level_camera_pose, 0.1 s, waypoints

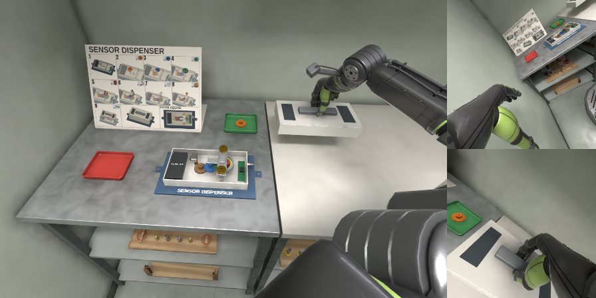R 303 405 584, -1 100 1, 6 -1 100, 23, tips 16 28 124, 23 67 126, 6 67 125, -10 43 56, -22 42 50. L -480 276 -124, 0 100 0, 7 0 -100, 96, tips 15 12 123, 21 -106 124, 4 -106 125, -13 -107 122, -28 -104 102. Base. Head -36 45. Camera 1352, 0 71 71, 100 0 0
R576601396499600501506499600023t500500500i500500500m500500500r500500500l500500500 L380569219500600500507500400096t500500500i500500500m500500500r500500500l500500500 B500500500 E500500

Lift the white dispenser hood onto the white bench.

R581616397499600500505500600008t500512497i499494498m500494498r500501500 L380569219500600500508500400096 B500500501 E501500
